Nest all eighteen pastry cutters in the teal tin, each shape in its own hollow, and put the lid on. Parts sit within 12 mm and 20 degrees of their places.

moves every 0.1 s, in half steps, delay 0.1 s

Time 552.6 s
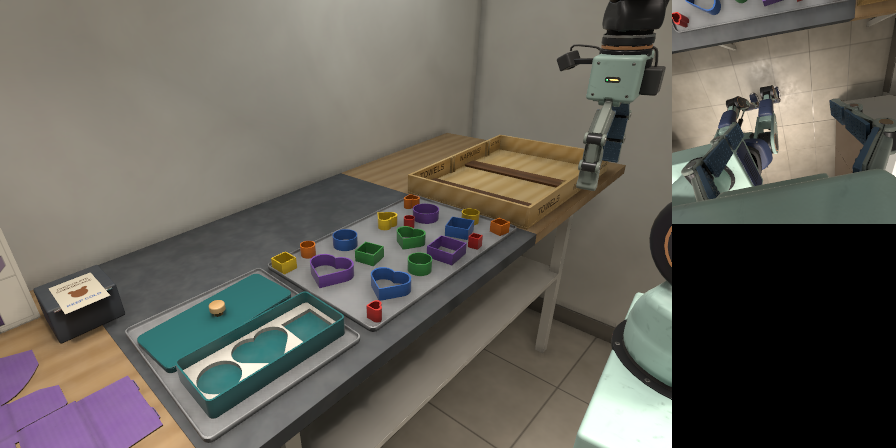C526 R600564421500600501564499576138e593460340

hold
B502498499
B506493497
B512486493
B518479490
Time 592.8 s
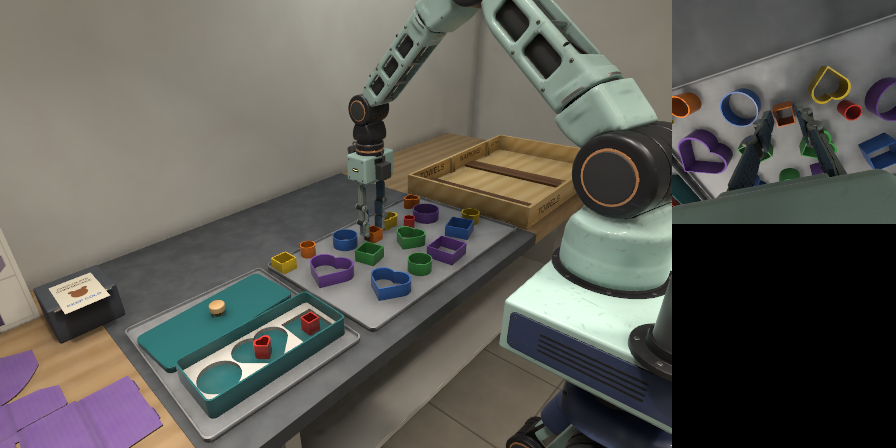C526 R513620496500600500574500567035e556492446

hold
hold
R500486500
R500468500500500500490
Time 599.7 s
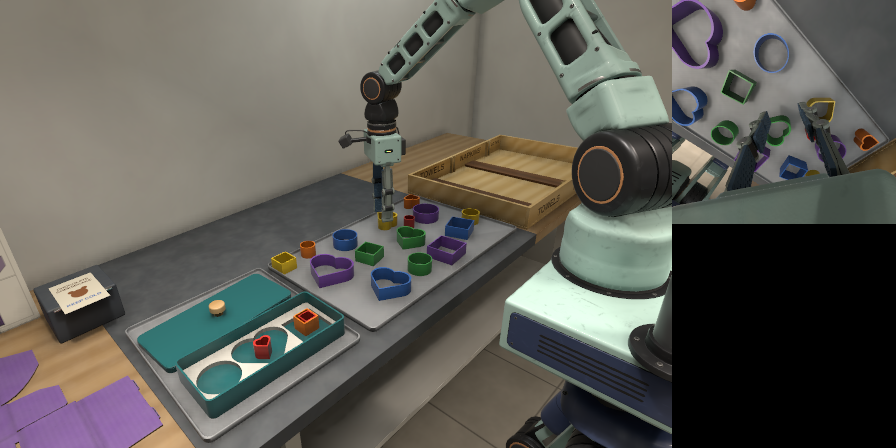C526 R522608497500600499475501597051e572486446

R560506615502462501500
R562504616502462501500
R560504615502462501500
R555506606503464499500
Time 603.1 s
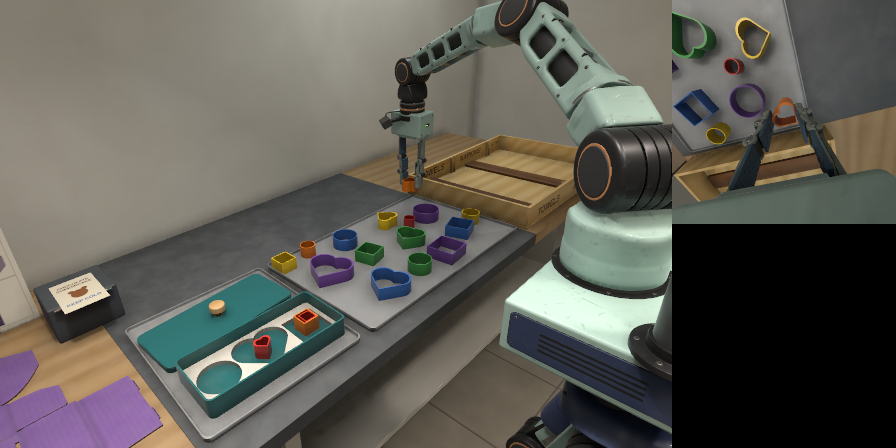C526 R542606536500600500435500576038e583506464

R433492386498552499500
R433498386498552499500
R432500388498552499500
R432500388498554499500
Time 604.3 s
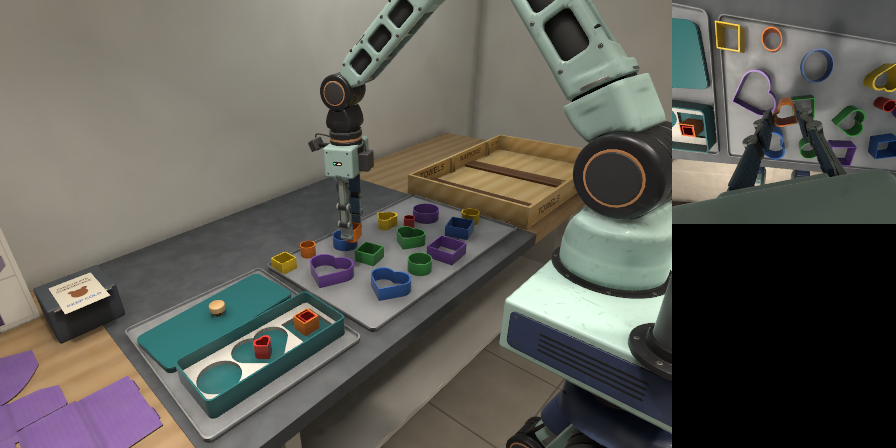C526 R496604459500600500549499587038e554477424

R430500387500554500500
R432500388500554500500e462502451
R432500388499554502500
R432500388499552502500
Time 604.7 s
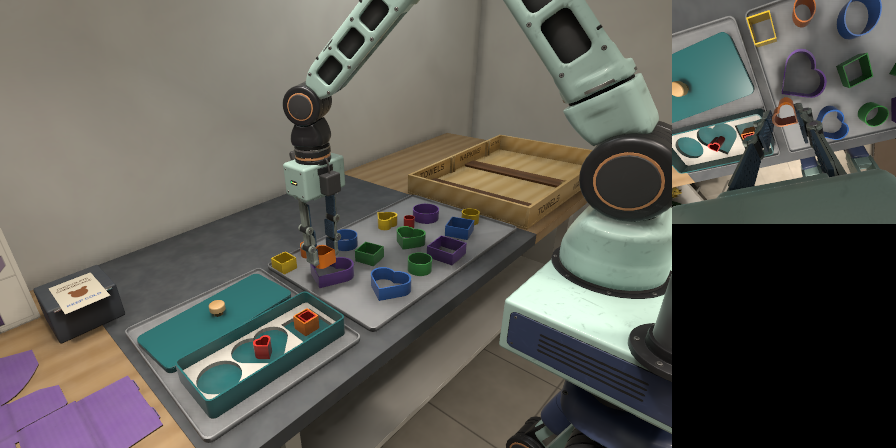C526 R482604434501600500580499561038e544477413

R430500387500554500500
R433504390500554500500
R435508396501552503500
R445516407501548503500
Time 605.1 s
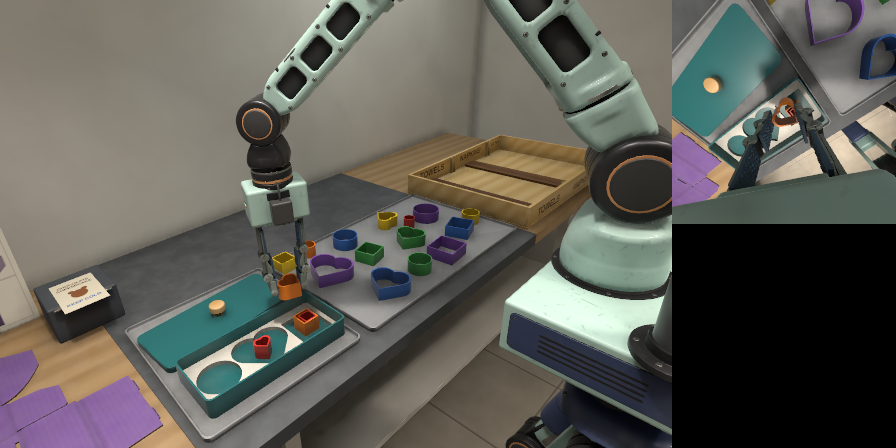C526 R469604413501600500596499529038e537480403

R455522427501542503500
R472526456499532502500
R486524478499522502500
R496514494
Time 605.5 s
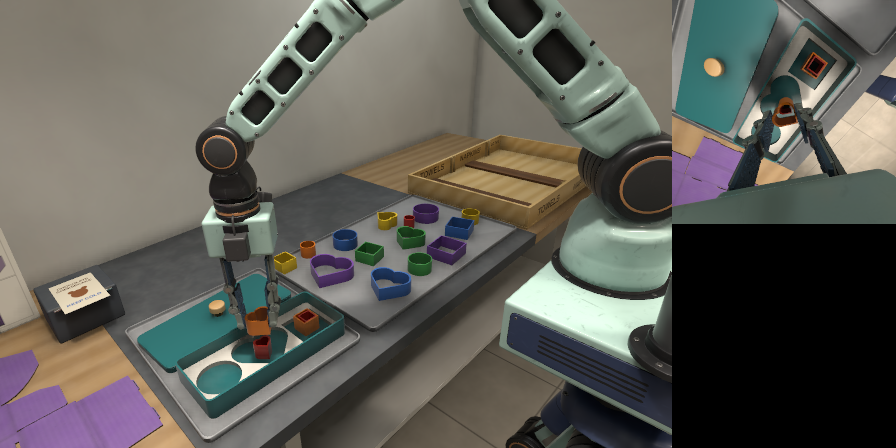C526 R459609396500600500600500498038e528485394

R500506500500502500500
hold
hold
R503500499500504500500
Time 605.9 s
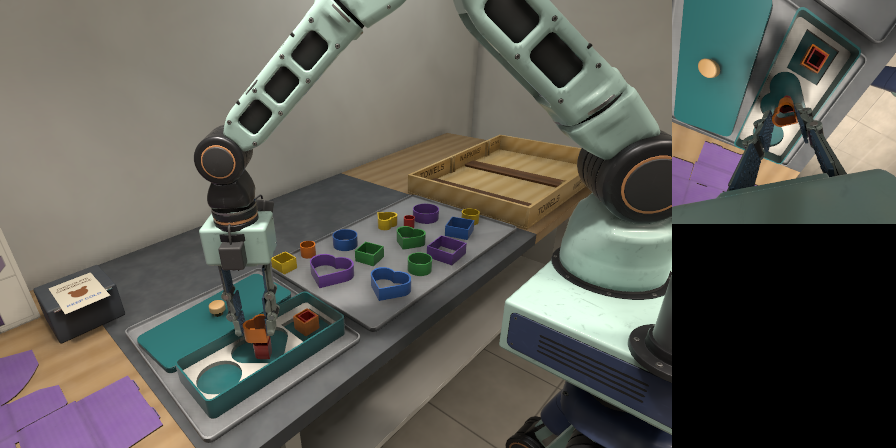C526 R459611395500600500600500494038e527486393

R504502500500506500500
R503508499
R500514500
R500520500
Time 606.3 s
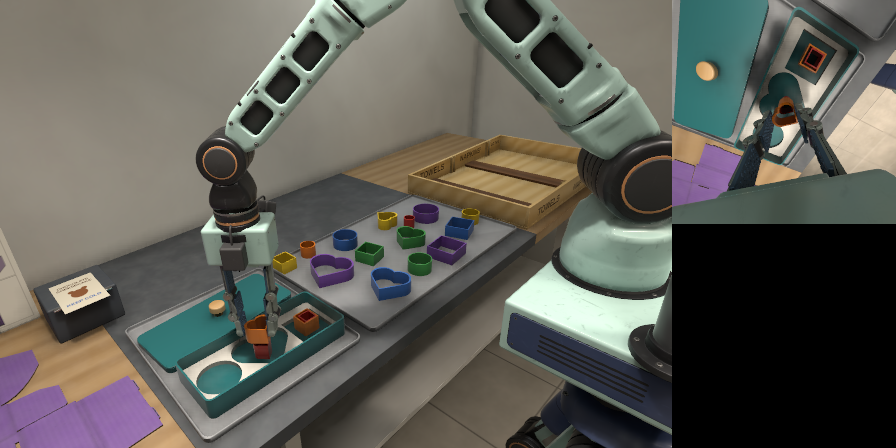C526 R459612395500600500600500491038e527486393

R500522500
R502516501
R503508504500498500500
R503502504500496500500
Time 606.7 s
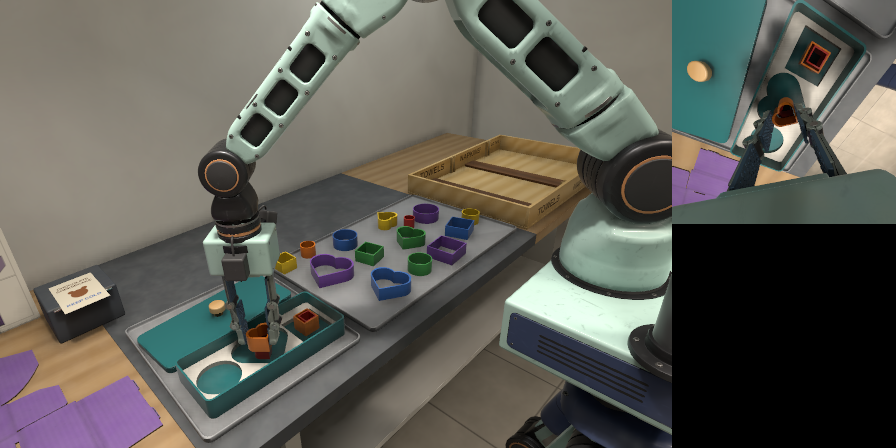C526 R459616395500600500600500491038e525488393

R503502504500496500500
R503502504500496500500
R501504503
R502508501
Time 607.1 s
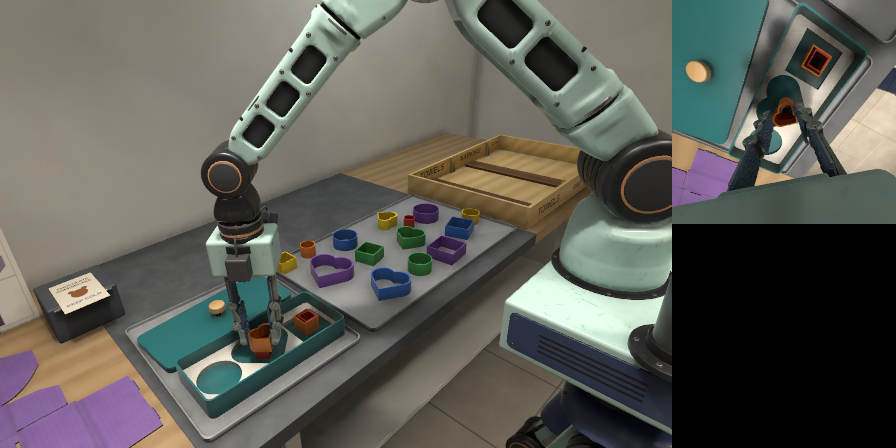C526 R460616396500600500600500494038e525488394

R500514500
R500516500
R500516500
hold
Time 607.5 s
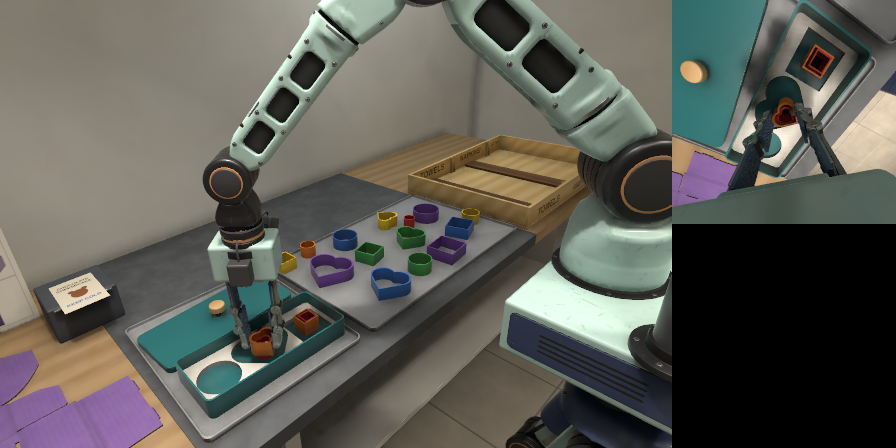C526 R460619396500600500600500494038e524489394

hold
R500500500
hold
R500500500500500500512
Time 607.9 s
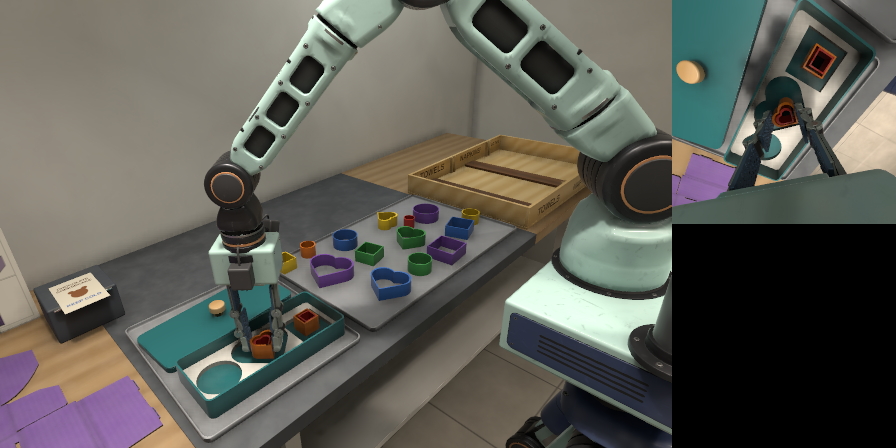C526 R460620396500600500600500494038e524489394

hold
hold
hold
R500498500
R500482500500506500500
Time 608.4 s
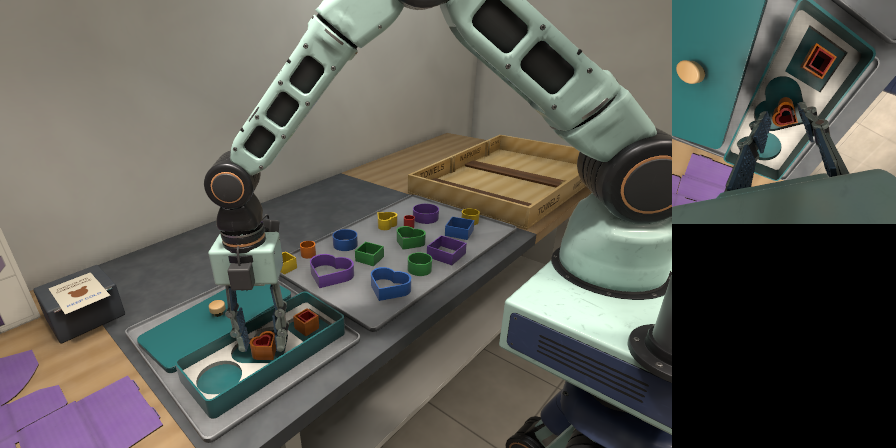C526 R460620396500600500600500494050e524489394

R501464503500514500513
R507446512500522500500
R517438530500528500500
R535452566500534500500
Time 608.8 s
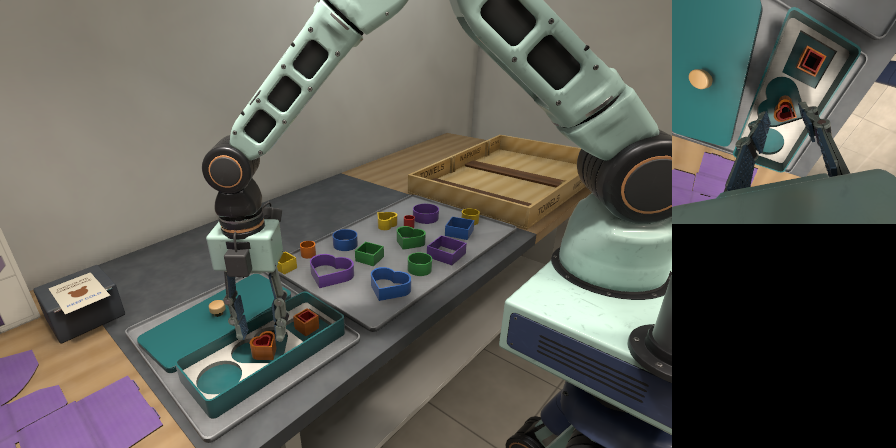C526 R461611398500600500598500482062e530483393

R553476598500538500500
R562492616500540500500
R565498618499540497500
R565504618499540497500e523492549
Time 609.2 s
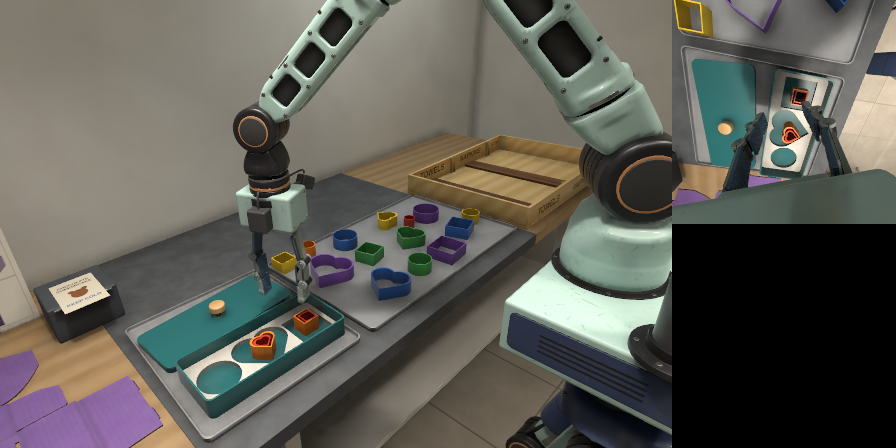C526 R472606420499600500589500455063e537479401

R563506619500540500500
R564506617502540501500
R563504614501540498500
R563506614501540498500
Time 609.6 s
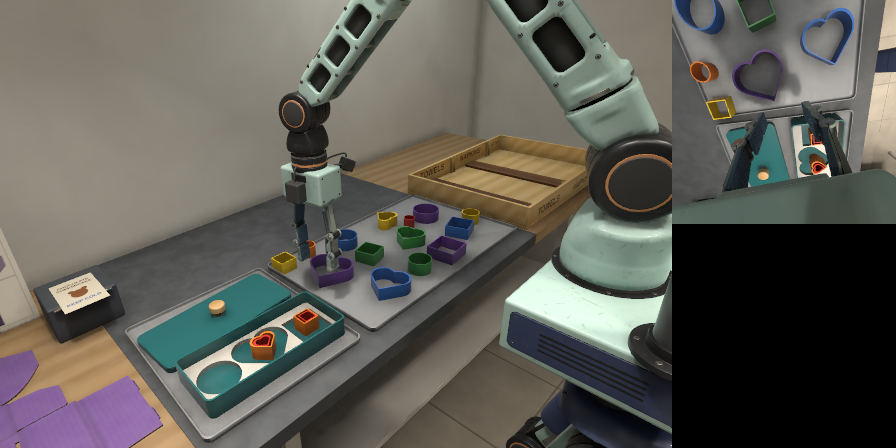C526 R485607442499600500574500433063e541478409

R564506617501540498500
R564506615502538501500
R562506616502540501500
R562506616501540498500
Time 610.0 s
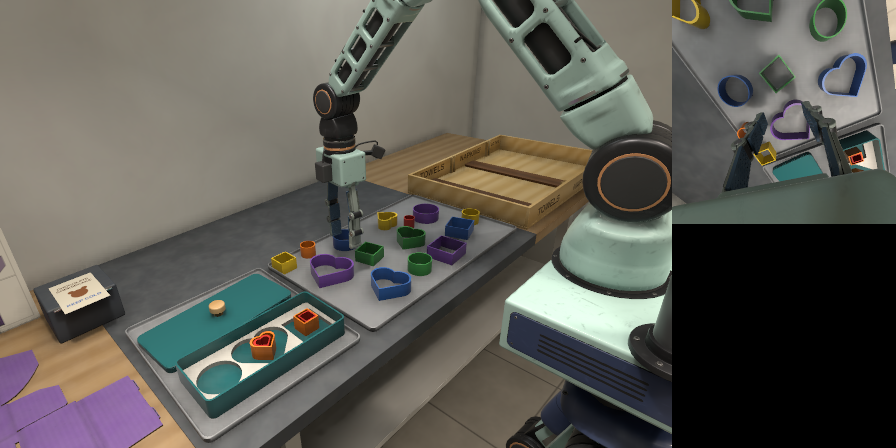C526 R498608468500600499551500414063e543481419

R564506617501540498500
R562504616502540501500
R562504612502538501500
R552506596503534499500
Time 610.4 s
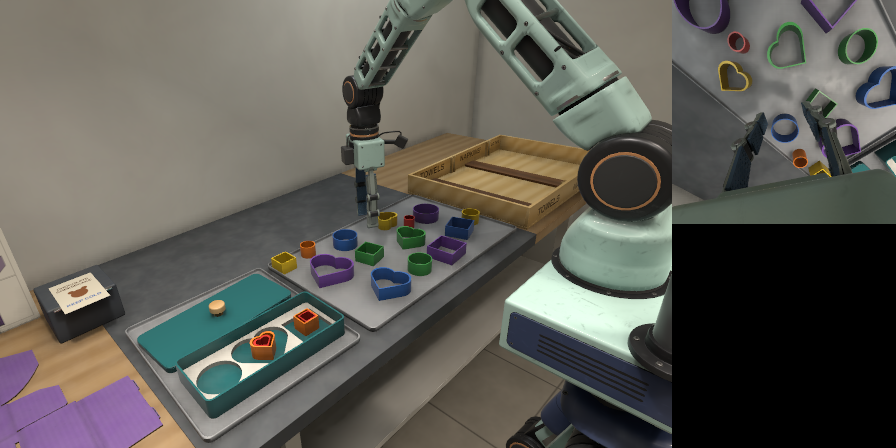C526 R512609493500600499522499403063e545487431

R541510577503532499500
R528512553502524501500
R518512531502516501500
R506506514
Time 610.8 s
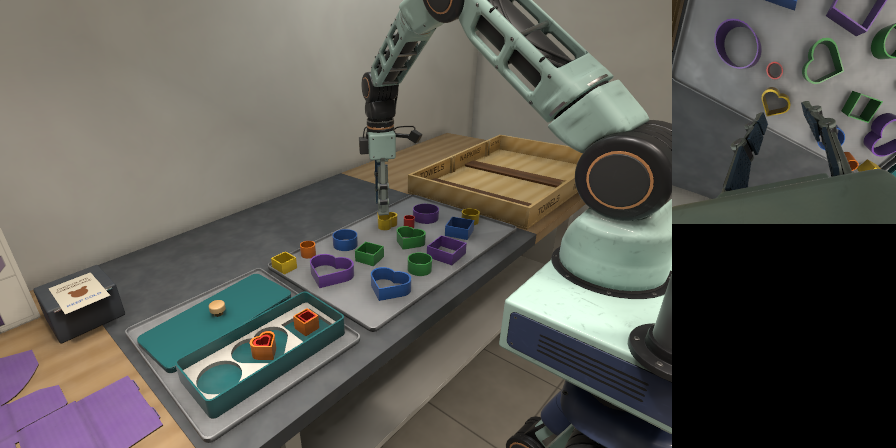C526 R521611511500600499499499400063e546495441

hold
hold
hold
R503510499
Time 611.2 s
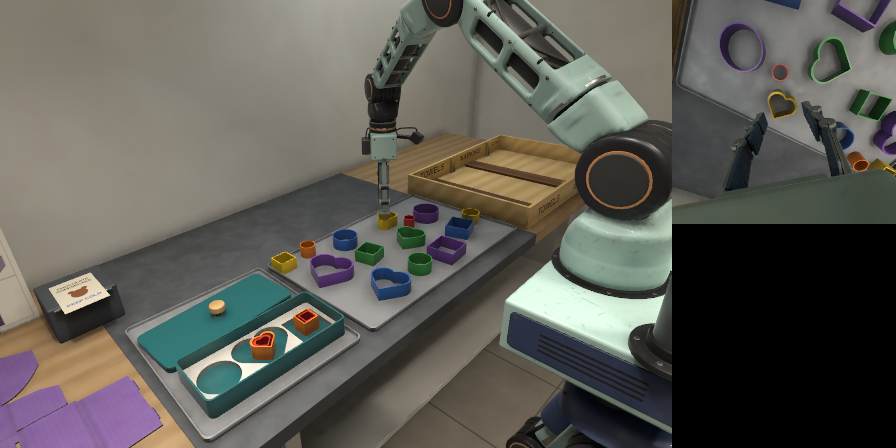C526 R522612513500600500496500400063e546496442

R506520501500502500500
R504528500e503512512
R502530501
R500530500
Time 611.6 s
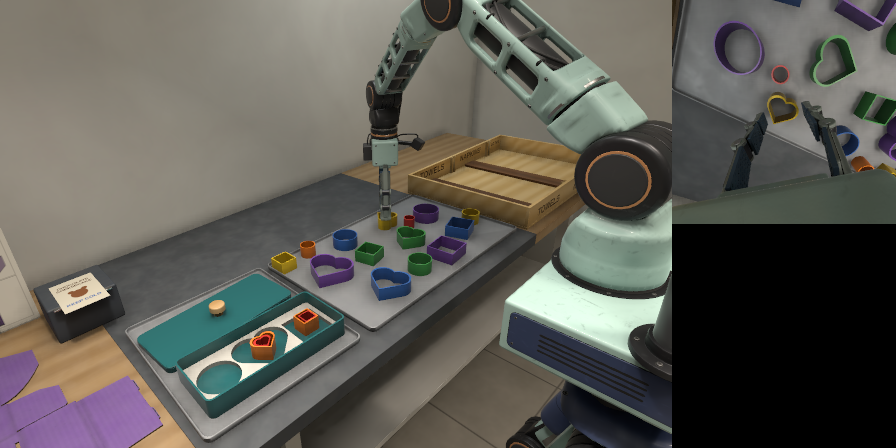C526 R523617513500600500495500400063e546497443

R500526500500500500480
R500516500
R500506500
hold
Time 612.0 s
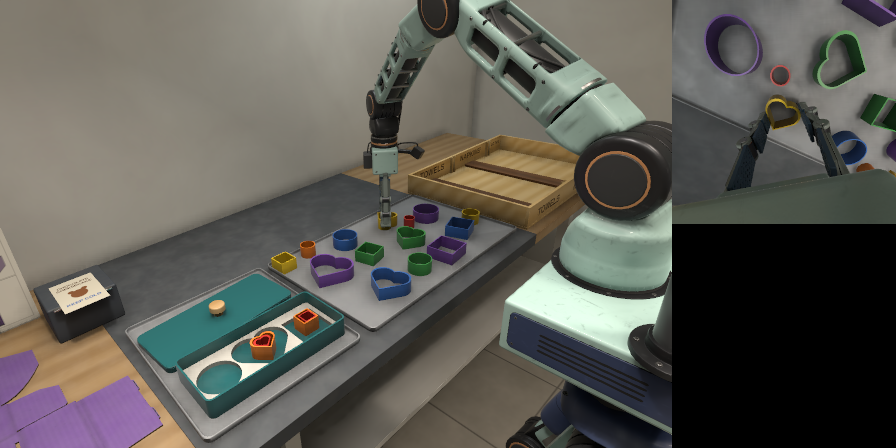C526 R523621513500600500495500400050e545500445

hold
R500488500
R500472500
R500448500500494500490
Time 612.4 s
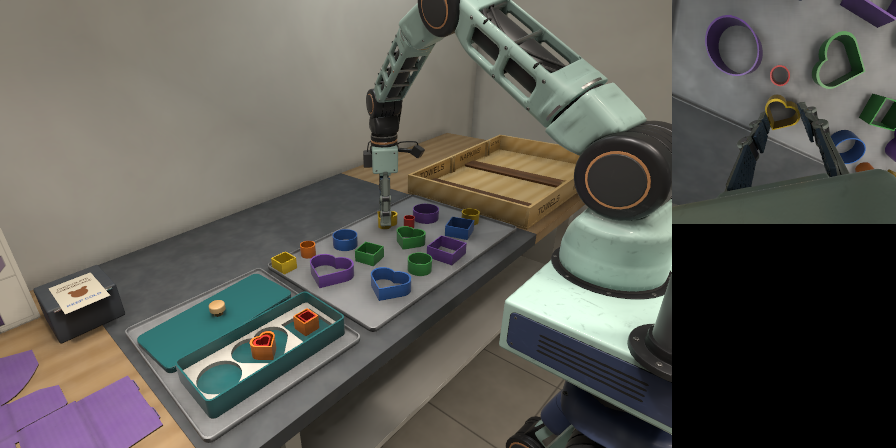C526 R523620513500600500495500400050e545499445

R496434494500484500500
R482438467500466500500
R465450434498448499500
R453470413498436499500
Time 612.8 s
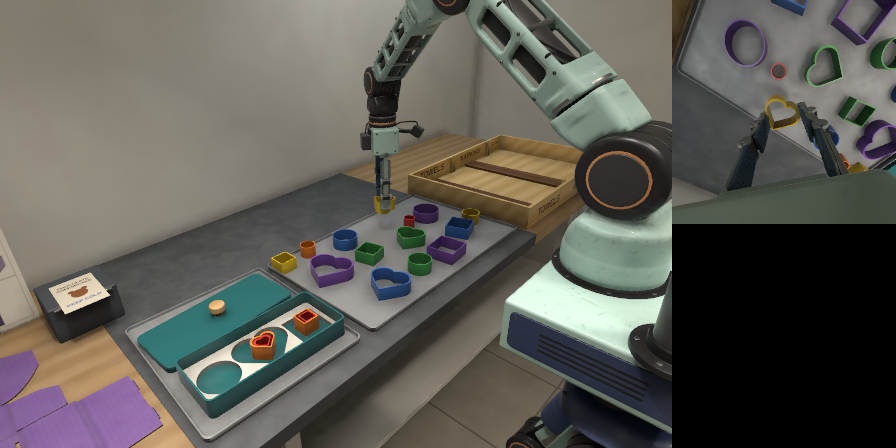C526 R520607508500600500514500401049e548492440

R447486403498428499500
R446496399498426499500
R446498399498426499500
R446500401500426500500
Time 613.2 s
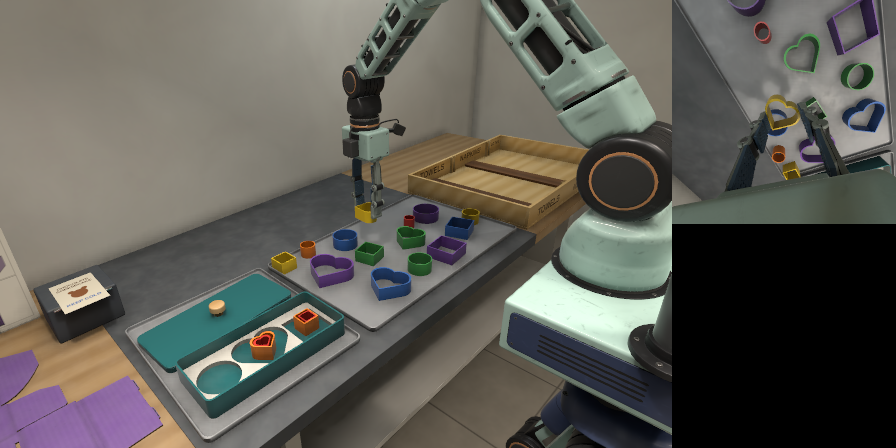C526 R509604487500600500563500422049e549483429

R445500398500426500500
R446500399497428501500
R446500399497428501500
R445500398497426501500
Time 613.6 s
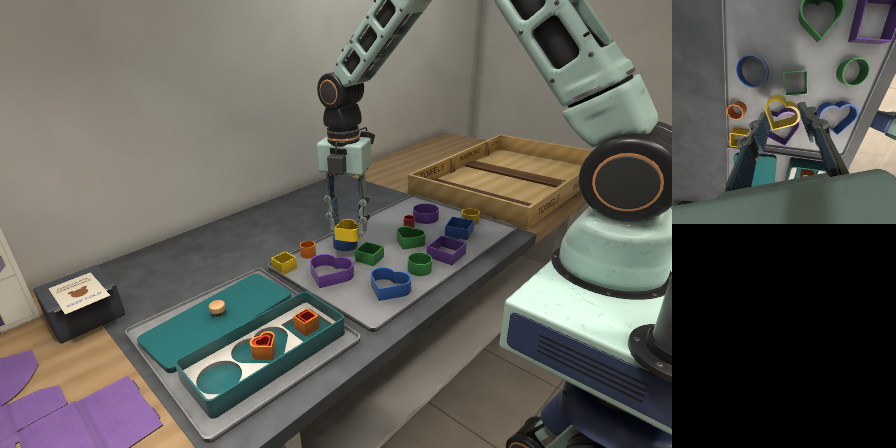C526 R497604464500600501595500468049e548478420

R445500398498426499500
R446500401498428499500
R445500398498426499500e487500485
R446500401497426501500
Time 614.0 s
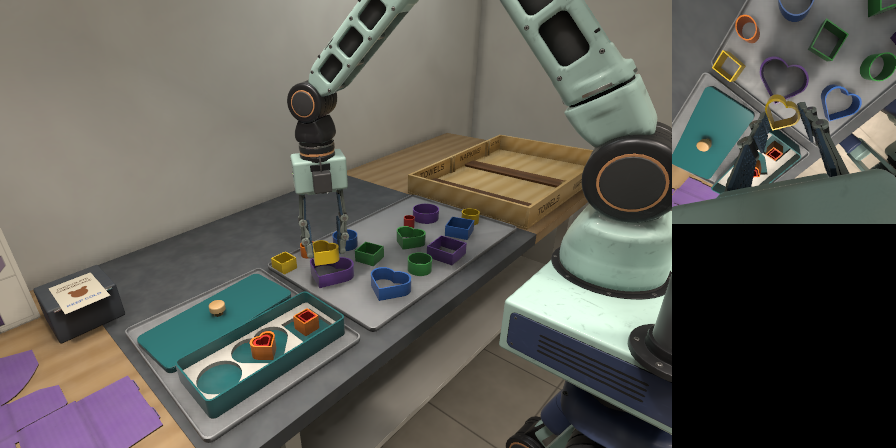C526 R485604442500600500597499523049e546477414

R444500400497426501500
R445502398499426502500
R445504398499426502500
R447506402499426502500
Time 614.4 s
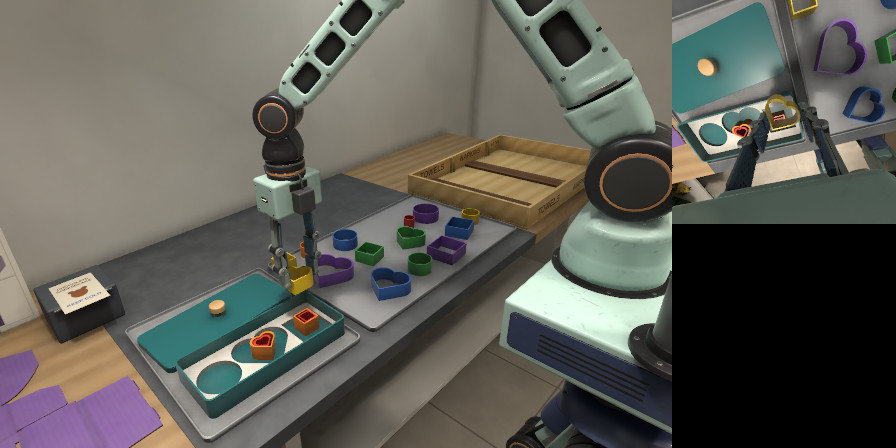C526 R473604419500600500569500572049e542478411

R451512412497428501500
R459518427498434499500
R470524443500442500500
R482524465499456502500
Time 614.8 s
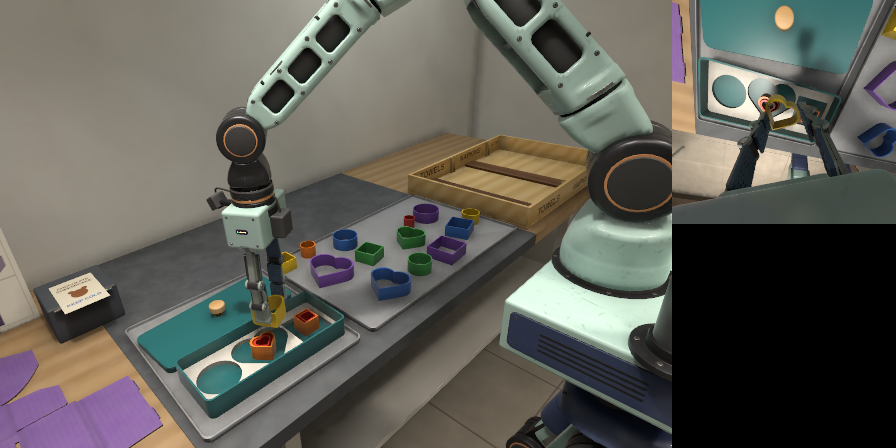C526 R463608400501600500519500598049e532484408

R492520485499472502500
R497512496499486502500
hold
R500500500
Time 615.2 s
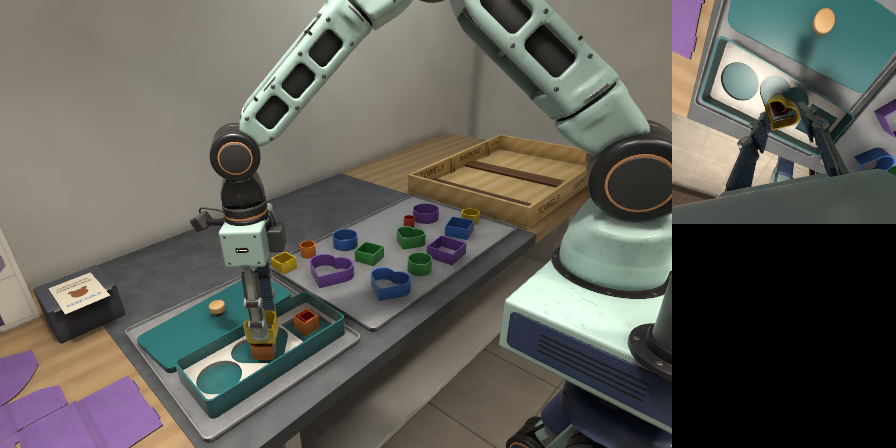C526 R462611398500600500505500600049e530486408

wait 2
R498502499
R495504496500498500500
R497508496
R498514499
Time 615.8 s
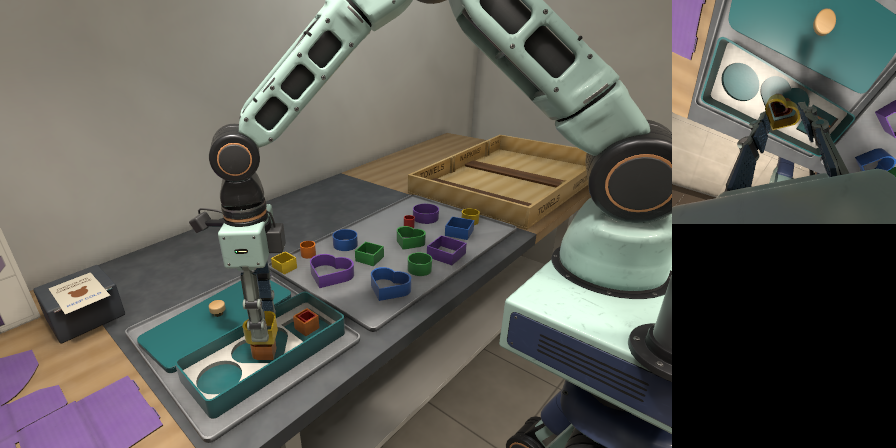C526 R461611398500600500505500600049e530487408

R500520500
R500522500
R500524500
R502526501500502500500
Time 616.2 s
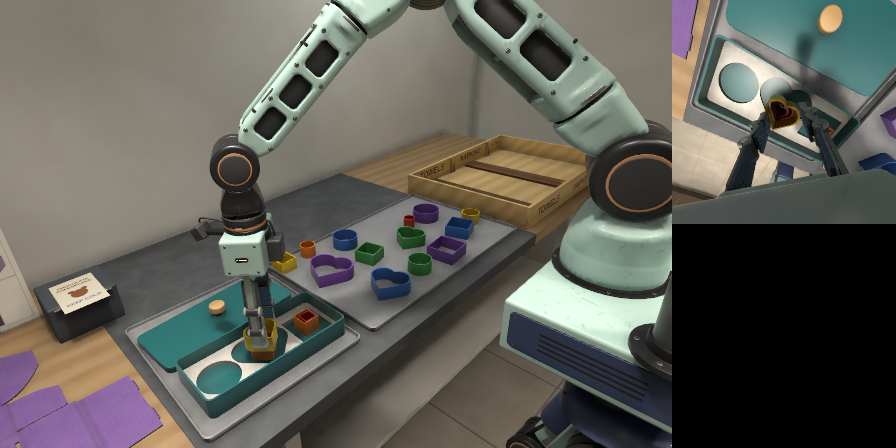C526 R461615398500600500505500600049e528489408

R500522500
R500516500
hold
hold
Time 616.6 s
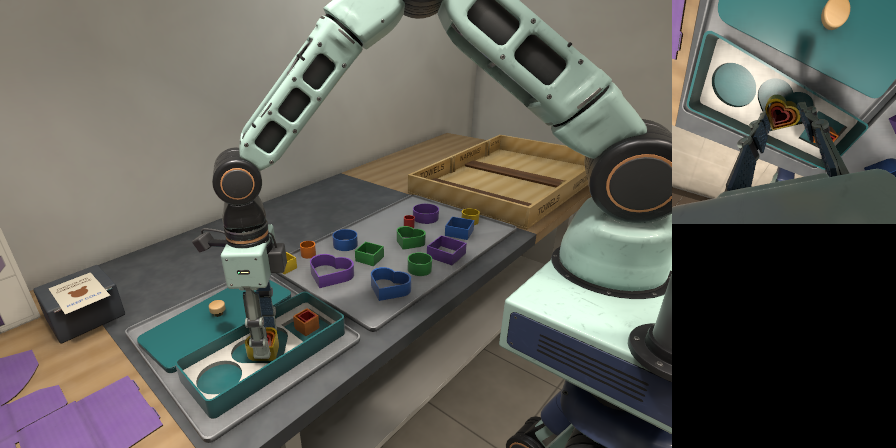C526 R461620398500600500505500600049e526491408

hold
hold
R499500502500500500512
hold
R500500500
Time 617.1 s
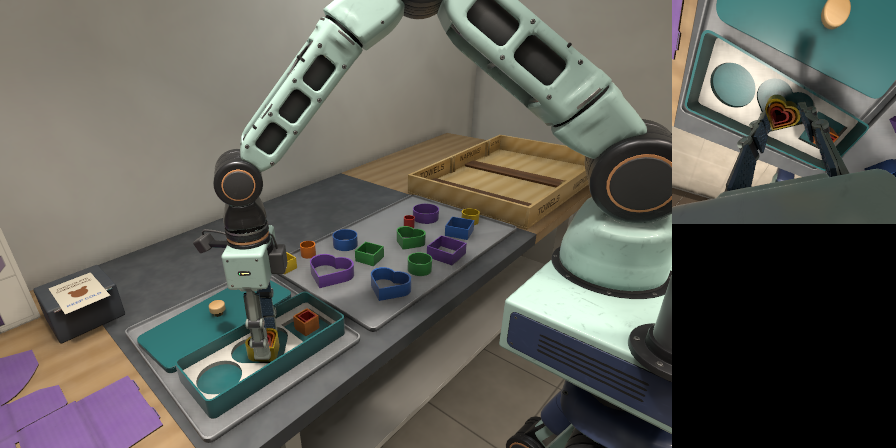C526 R461620398500600500505500600049e526491408

hold
hold
hold
hold
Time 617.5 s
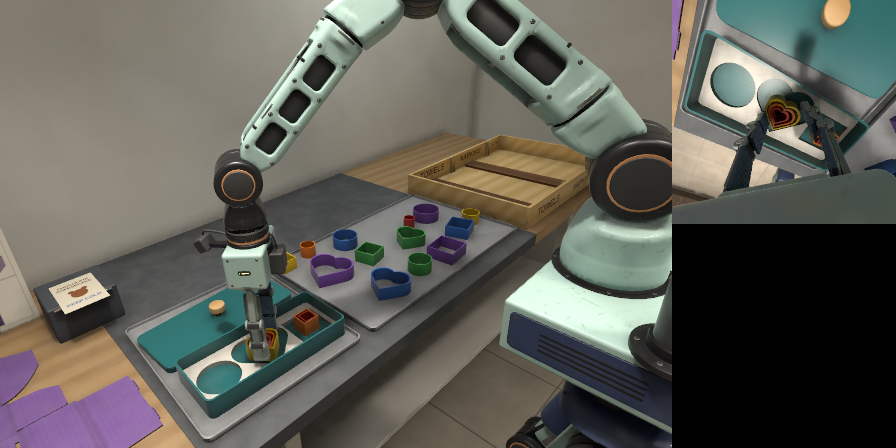C526 R461620398500600500505500600062e526491408

hold
R500492500500504500500
R500474500500510500500
R505454507500516500513
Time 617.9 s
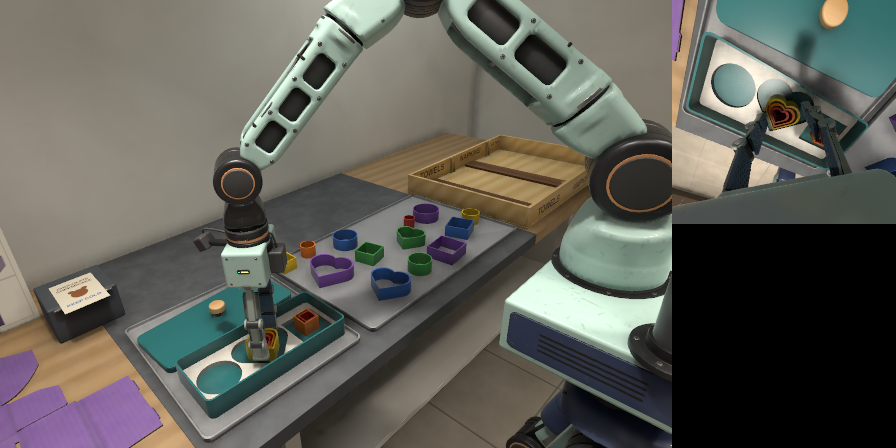C526 R461618398500600500509500600062e527490408

R514438518500522500500
R536444541500530500500
R563466572500534500500
R578486595500536500500
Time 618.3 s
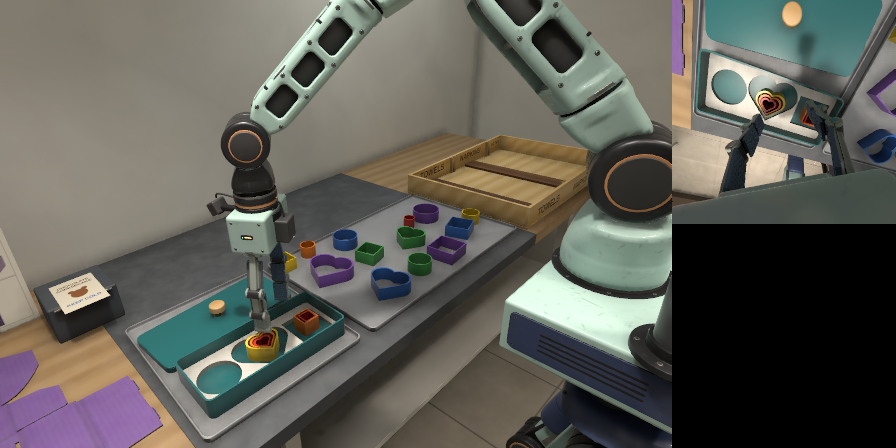C526 R469607407499600500529500596075e537481409

R586496603499538497500
R587502601499538497500
R586506599501538498500e550484530
R587506601501538498500e547488531
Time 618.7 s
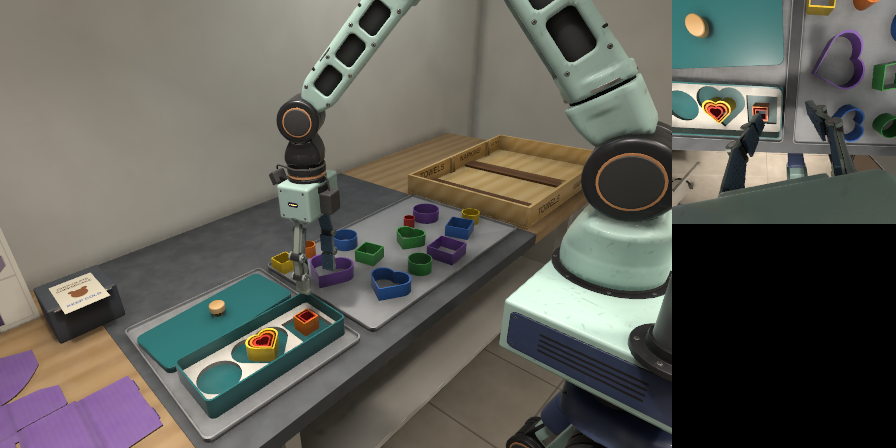C526 R485607427500600500552500585075e546476413

R587506601500536500500
R585506601500536500500
R585508601501538498500
R583508600501536498500
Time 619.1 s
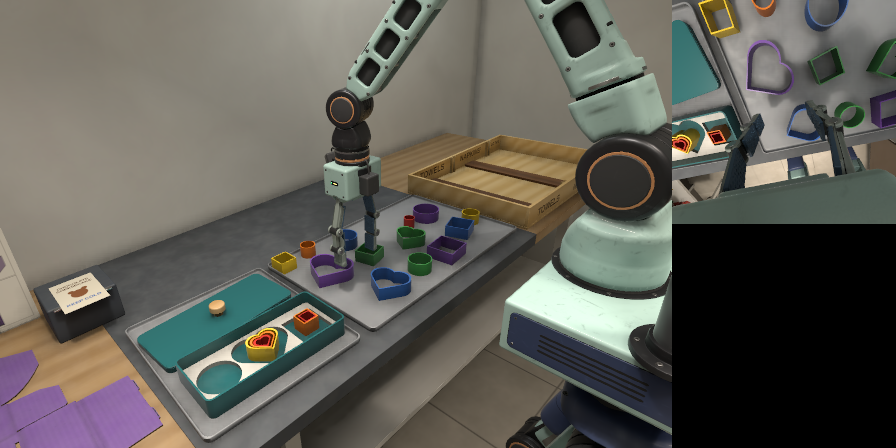C526 R506608452499600499576501565075e558474421

R587508601501536498500
R586506599501536498500
R584504598501538498500
R577504590501536498500
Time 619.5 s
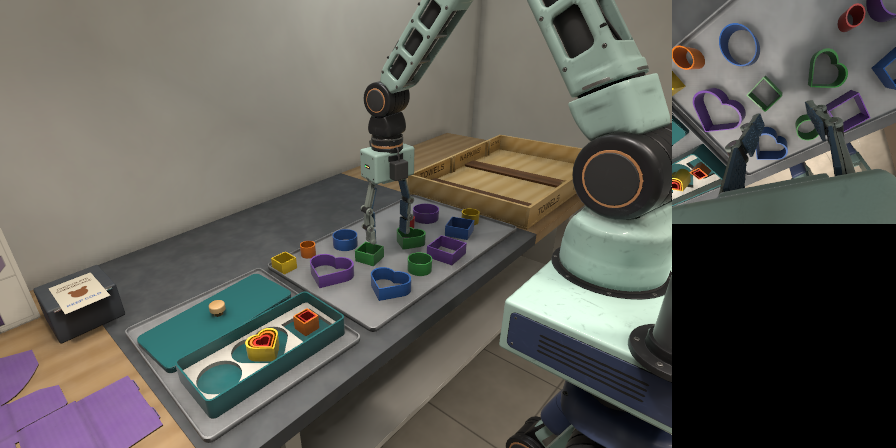C526 R525610474500600499591500541075e564476429

R565508578503532499500
R547512558502526501500
R529514536502518501500
R516512519501510498500
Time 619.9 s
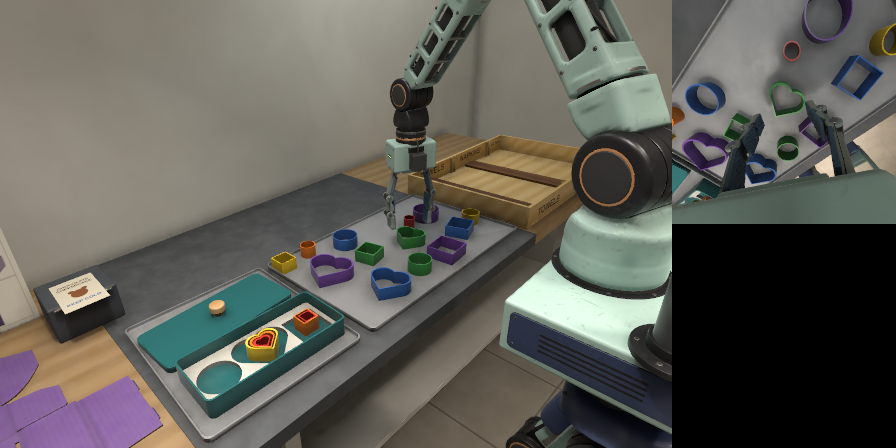C526 R535612486499600499597501523075e567478434

hold
hold
hold
hold
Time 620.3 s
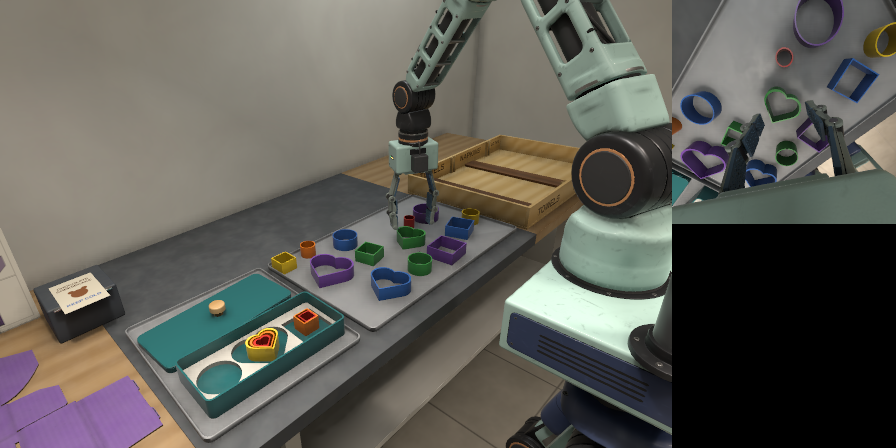C526 R536613488500600500598500520075e567479436

R502508501
R502518501
R502528501
R500532500
R500528500
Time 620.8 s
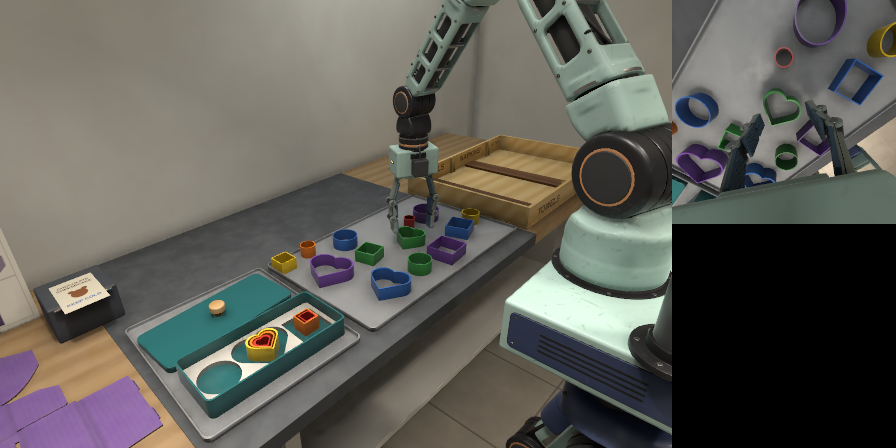C526 R537616488500600500598500521074e566481438

R500524500502500501480
R500514500
R500506500500500500500
R500502500
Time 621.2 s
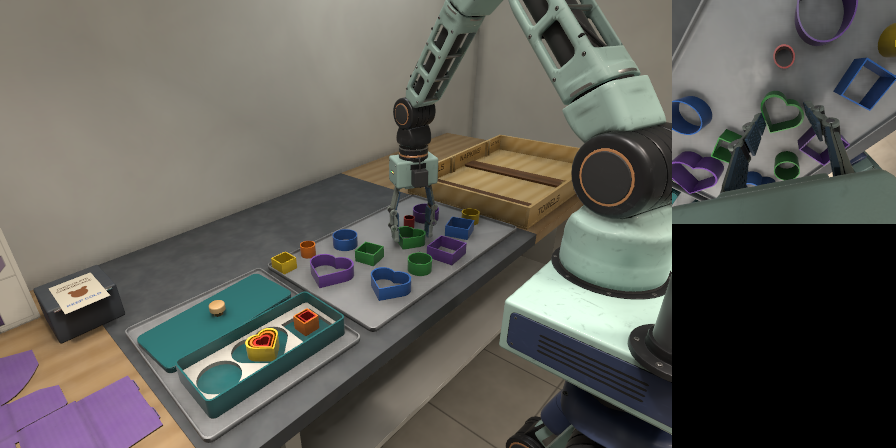C526 R536621488500600500598500521063e565483440

hold
hold
R500486500
R500466500500500500490
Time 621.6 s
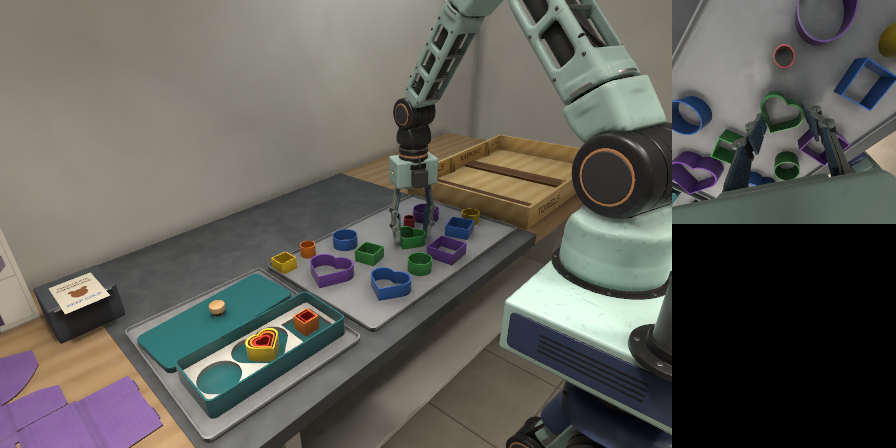C526 R536620488500600500598500521061e565483440

R500440500500498500500
R495426493500492500500
R468436465500482500500
R441462429498474499500
